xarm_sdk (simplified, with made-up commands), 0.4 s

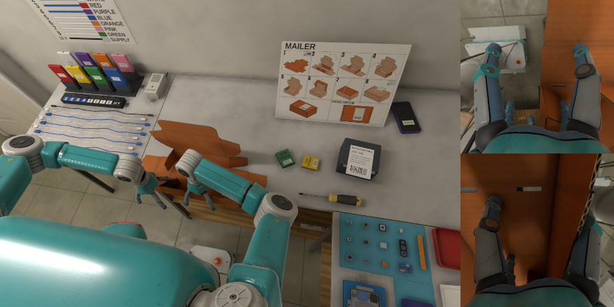R 364 -47 777, -7 1 -100, -67 74 5, 126, tips 0 -73 123, 72 0 123, 0 72 123, -72 0 124. L 338 130 790, 2 -1 -100, 74 67 1, 126, tips 0 73 123, 73 0 123, 0 -72 123, -73 0 123. Base. Camera 93 -316 1653, 44 20 -87, 20 -97 -13
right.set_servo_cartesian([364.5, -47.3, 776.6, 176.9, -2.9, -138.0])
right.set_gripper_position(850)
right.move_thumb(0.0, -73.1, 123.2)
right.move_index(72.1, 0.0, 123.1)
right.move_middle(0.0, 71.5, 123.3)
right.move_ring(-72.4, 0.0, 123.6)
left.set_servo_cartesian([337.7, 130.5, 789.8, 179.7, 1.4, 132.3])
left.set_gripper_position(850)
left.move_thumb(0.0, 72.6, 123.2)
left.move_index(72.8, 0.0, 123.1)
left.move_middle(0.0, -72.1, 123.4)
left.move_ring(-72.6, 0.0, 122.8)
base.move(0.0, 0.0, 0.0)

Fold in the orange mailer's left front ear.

right.set_servo_cartesian([360.8, -50.8, 760.1, 173.9, -5.7, -137.5])
right.set_gripper_position(785)
right.move_thumb(0.0, -56.2, 128.2)
right.move_index(72.2, 0.0, 123.7)
right.move_middle(0.0, 71.2, 123.4)
right.move_ring(-54.5, 0.0, 128.1)
left.set_servo_cartesian([329.1, 120.5, 787.9, 180.2, 1.4, 132.4])
left.move_thumb(0.0, 72.7, 123.1)
left.move_middle(0.0, -72.4, 123.3)
left.move_ring(-76.8, 0.0, 121.3)
base.move(0.1, 0.0, 0.0)
